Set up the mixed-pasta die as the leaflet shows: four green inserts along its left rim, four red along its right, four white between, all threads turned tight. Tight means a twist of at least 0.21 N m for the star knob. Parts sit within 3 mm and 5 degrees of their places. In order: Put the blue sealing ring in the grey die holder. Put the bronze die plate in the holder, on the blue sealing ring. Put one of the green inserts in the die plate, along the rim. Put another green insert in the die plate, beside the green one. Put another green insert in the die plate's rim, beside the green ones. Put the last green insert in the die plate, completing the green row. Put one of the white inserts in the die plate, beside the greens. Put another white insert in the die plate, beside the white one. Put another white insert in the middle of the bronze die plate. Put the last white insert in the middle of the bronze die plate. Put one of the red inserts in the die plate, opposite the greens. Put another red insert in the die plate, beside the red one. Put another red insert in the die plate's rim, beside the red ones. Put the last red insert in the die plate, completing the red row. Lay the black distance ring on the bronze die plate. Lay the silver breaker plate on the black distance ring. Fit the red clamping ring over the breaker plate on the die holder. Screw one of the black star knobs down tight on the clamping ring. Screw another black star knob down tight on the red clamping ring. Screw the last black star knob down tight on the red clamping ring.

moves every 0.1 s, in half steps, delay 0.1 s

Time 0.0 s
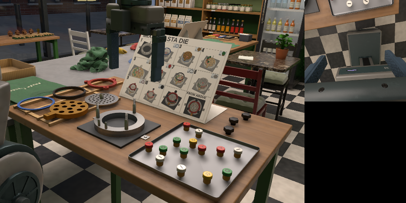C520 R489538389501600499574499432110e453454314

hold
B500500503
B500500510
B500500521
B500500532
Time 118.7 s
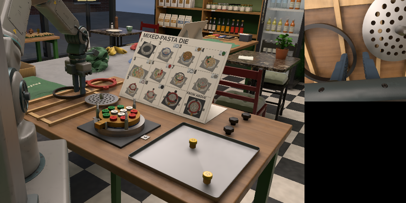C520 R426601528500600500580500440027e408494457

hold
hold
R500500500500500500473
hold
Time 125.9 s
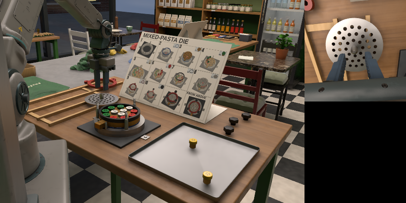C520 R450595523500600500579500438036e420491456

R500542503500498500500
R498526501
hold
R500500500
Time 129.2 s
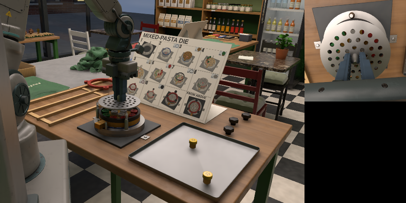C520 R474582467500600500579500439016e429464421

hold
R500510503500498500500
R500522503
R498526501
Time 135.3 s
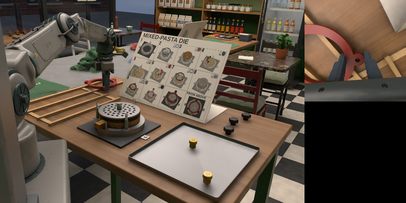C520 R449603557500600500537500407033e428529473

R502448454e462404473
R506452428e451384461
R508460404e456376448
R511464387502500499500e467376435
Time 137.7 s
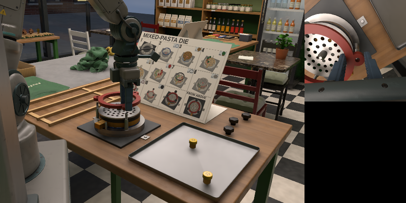C520 R480582451500600499539499408033e430461416

R501498502
R500506503504498502500
R500514503503496505500
R501514502
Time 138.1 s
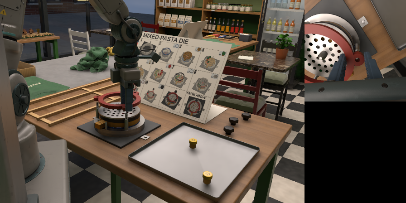C520 R480584451499600500539500408033e431462417

R501508502
R498506501
R497506500
R500504500
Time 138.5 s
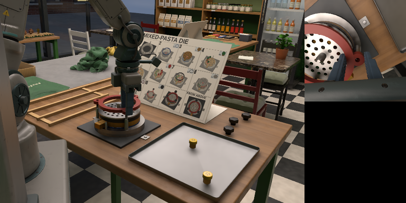C520 R480586451498600500540501408033e432463419

R500498500
hold
hold
R500510500
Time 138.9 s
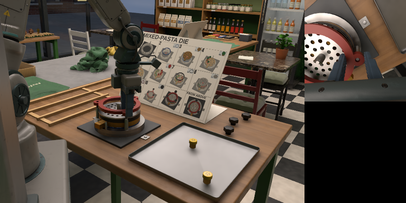C520 R480587451498600500540501408033e432463420

R500522500
R500516500
hold
hold
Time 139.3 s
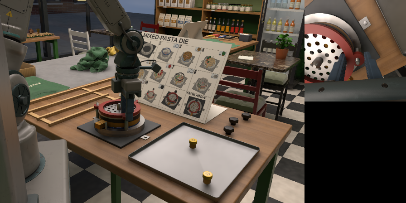C520 R481590451498600500540501408033e433465422

R498502501500500500510
R498502501500500500509
hold
hold
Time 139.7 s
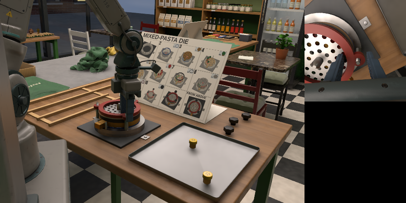C520 R480590451498600500540501408042e433465422

hold
hold
R500474500
R508450501
R534454503502502499500
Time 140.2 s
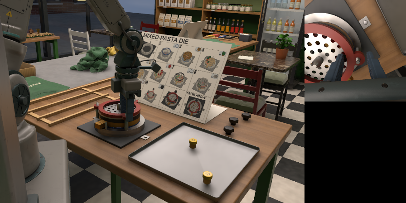C520 R481587451498600500540501408042e432463419

R568474506500506500504
R603494511500508500500
R625510515499510498500
R632518515499510498500e573558569
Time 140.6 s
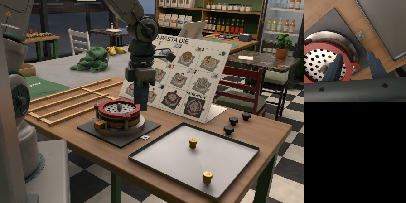C520 R497582453498600501536501407046e441468426

R632522515500510500500
R632522515502510499500
R634524514500510497500
R632524515500512497500
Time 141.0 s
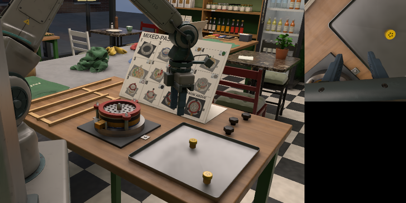C520 R527587457499600500528501404046e459483437

R631524516500512497500
R627524514502510499500
R617524514502508499500
R585524509500506497500
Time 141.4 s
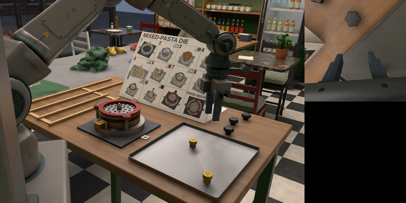C520 R555592459499600500520500402046e479502439

R549522507500504497500
R521512505
hold
hold
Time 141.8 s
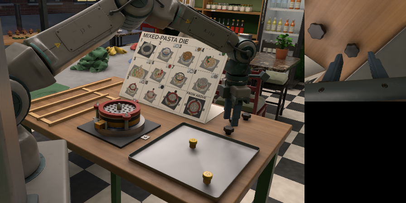C520 R564595461500600500518500402046e485508439

hold
hold
hold
R501500502
hold
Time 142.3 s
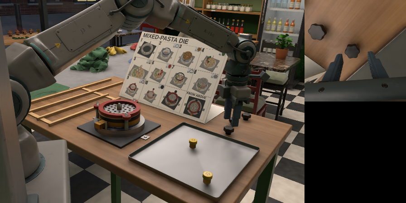C520 R564595461500600500518500402046e485508439

hold
hold
R499518506
R500536510
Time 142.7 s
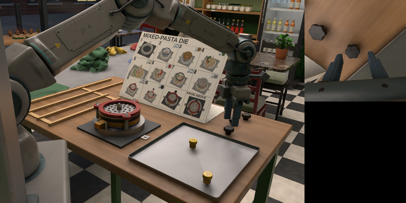C520 R564597461500600500518500402046e485509439

R499544508
R500538503
R499522498
hold
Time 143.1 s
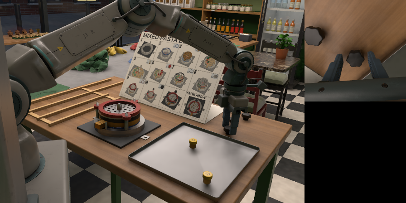C520 R564605462500600500518500402046e486513440

hold
hold
R500500500500500500460
R500500500500500500460
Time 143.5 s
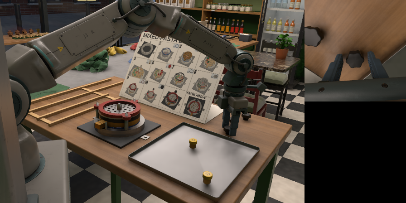C520 R564605462500600500518500402032e486513440

R500500500500500500468
hold
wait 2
R492478499500490500500
R482460498500478500500
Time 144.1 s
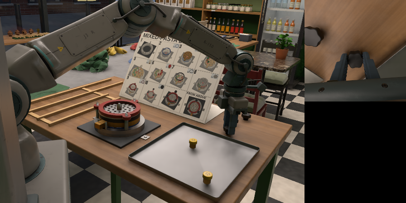C520 R564603462500600500521500402028e486511440

R457454494500452500500e466444497
R435462491498426501500
R417468490498404501500
R408470487500392500500
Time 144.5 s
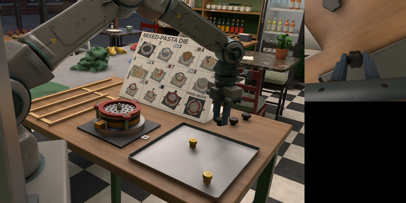C520 R551595461500600500566500425028e477496437

R404470484500390500500
R404472484498388501500
R403472487498388501500
R403472487500388500500
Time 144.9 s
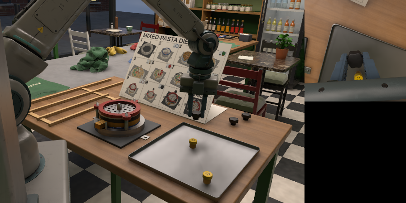C520 R530589458500600500600500500028e466479427

R405472486500388500500
R405472486498388501500
R403472487498388501500
R403472487500388500500
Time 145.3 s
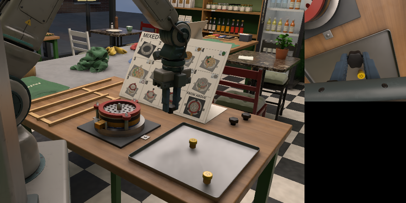C520 R509583455500600500566500575028e455467415

R405472486500388500500
R406472488500390500500
R414474489500400500500
R424480489498414501500
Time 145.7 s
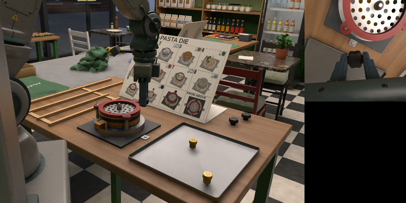C520 R489577452501600500491500600028e445460403

R448492492498440501500
R471502496501464502500
R486504498501482502500
hold
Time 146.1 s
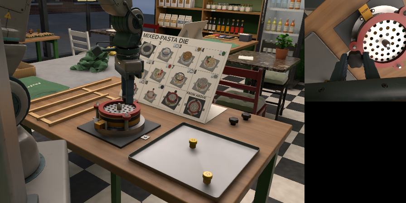C520 R481576450500600500459500591028e441458400

hold
hold
R499514498
R498530497
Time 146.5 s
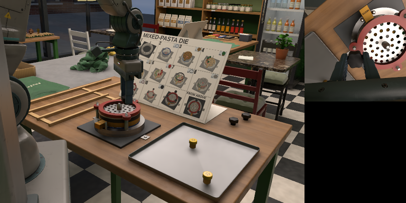C520 R481577450500600500459500591028e441459400

R499534498
R500528500
R500522500
R500518500
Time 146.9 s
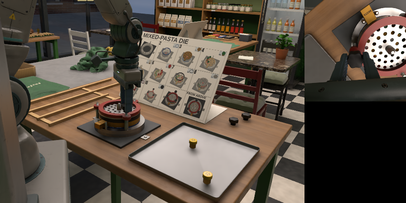C520 R481584450500600500459500591028e445460404

R500510500
R500506500500500500500
hold
hold
R500504500500550500500
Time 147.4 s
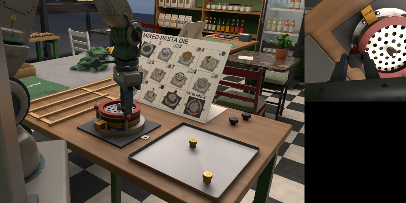C520 R481584450500600500459500591028e445460404

R500502500500600500500
R500502500500618500500
R500502500500620500500
R499502498500622500500
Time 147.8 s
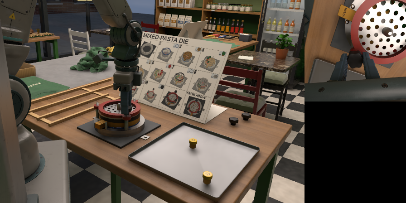C520 R480584450500600500537500593028e442460406

R499502498500622500500
R499502498500620500500
R499502498500620500500
R499502498501620502500
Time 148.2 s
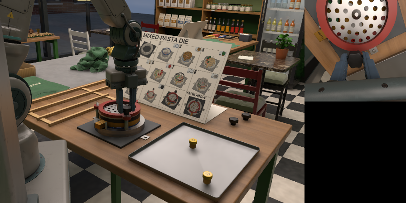C520 R481584450500600500596500529028e439460409

R499502498501620502500
R499502498500620500500
R499502498500622500500
R499502498501622502500
